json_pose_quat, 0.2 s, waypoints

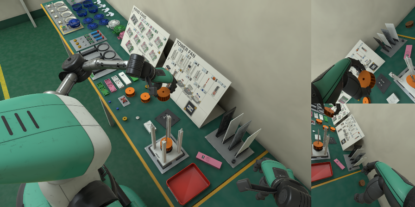R 448 -363 333, 0 0 -100, 84 54 1, 66, tips 15 6 124, 24 87 125, 7 87 125, -10 40 66, -21 39 60. L 488 101 317, 5 11 -99, -96 28 -1, 48, tips 16 -15 124, 23 -78 125, 6 -79 125, -9 -40 62, -21 -40 56. Base. Camera 102 -333 985, 38 48 -79, 76 -65 -4
{"right": {"position": [0.448, -0.363, 0.333], "rotation": [0.001, 0.482, 0.876, 0.003], "gripper": 0.066, "thumb": [0.015, 0.006, 0.124], "index": [0.024, 0.087, 0.125], "middle": [0.007, 0.087, 0.125], "ring": [-0.010, 0.040, 0.066], "little": [-0.021, 0.039, 0.060]}, "left": {"position": [0.488, 0.101, 0.317], "rotation": [0.052, -0.598, 0.799, 0.031], "gripper": 0.048, "thumb": [0.016, -0.015, 0.124], "index": [0.023, -0.078, 0.125], "middle": [0.006, -0.079, 0.125], "ring": [-0.009, -0.040, 0.062], "little": [-0.021, -0.040, 0.056]}, "base": [0.000, 0.000, 0.000]}

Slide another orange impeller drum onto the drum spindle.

{"right": {"position": [0.448, -0.363, 0.332], "gripper": 0.067, "thumb": [0.015, 0.005, 0.124]}, "left": {"position": [0.463, 0.069, 0.345], "rotation": [0.048, -0.605, 0.794, 0.035], "gripper": 0.034, "thumb": [0.016, -0.029, 0.122], "index": [0.023, -0.070, 0.124], "middle": [0.006, -0.070, 0.123], "little": [-0.020, -0.040, 0.056]}}
